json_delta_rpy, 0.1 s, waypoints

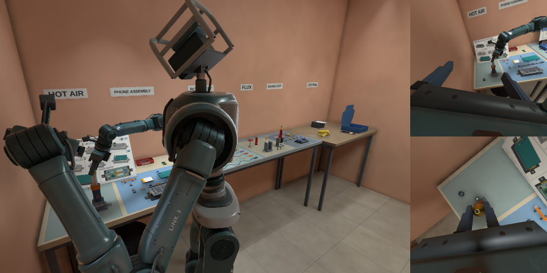R 521 -225 204, 45 1 -89, 2 -100 0, 26. L 419 175 475, 44 -86 -25, -85 -31 -43, 110. Base. Camera 92 691 637, -11 -95 -29, -99 12 0

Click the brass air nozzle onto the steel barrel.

{"right": {"position": {"x": 0.7, "y": 0.7, "z": 0.1}, "rotation": {"roll": -0.2, "pitch": 1.9, "yaw": 0.8}, "grip": 0.14}, "left": {"position": {"x": 3.0, "y": -0.2, "z": -1.1}, "rotation": {"roll": 0.0, "pitch": 0.2, "yaw": 0.0}}, "base": {"forward": 0.5, "left": -0.2, "turn_left": 0.0}}
